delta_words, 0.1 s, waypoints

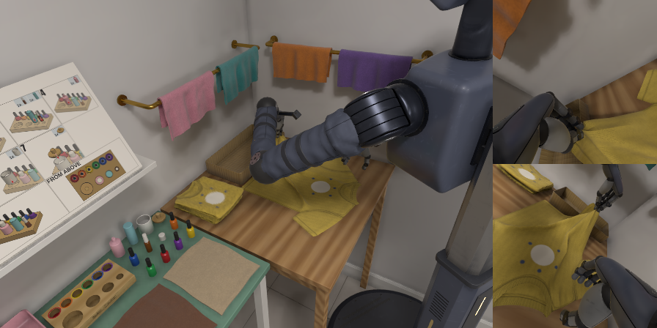R 343 770 1046, -1 100 0, -80 -1 59, 56, tips 15 11 124, 21 82 126, 4 83 126, -13 82 122, -27 85 110. L 72 708 1201, -2 99 16, -32 14 -94, 0, tips 15 -38 124, 22 -50 126, 4 -47 125, -12 -47 122, -27 -49 110. Base. Camera 858, -5 58 82, 100 8 0

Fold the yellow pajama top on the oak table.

R down 13 away 3 ccw 3 open 1t500499499i501501501r500500500l500500500 L right 3 down 4 near 1t506460476i496526486m500512493r500499500l500500500 B500500500
